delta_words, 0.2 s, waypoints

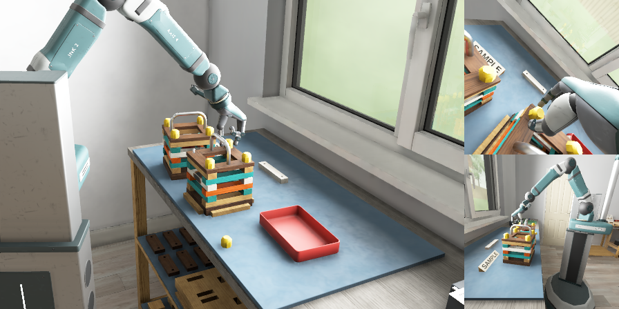R 9 540 1407, -10 99 -4, 87 11 49, 19, tips 15 22 124, 15 69 126, 7 44 73. Base. Camera 714, 1 38 92, 100 -3 0

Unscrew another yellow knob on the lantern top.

R left 1 up 1 near 2 tipaway 13 cw 23 tipleft 4 close 19t500509500i500493500m500500501 B500500500
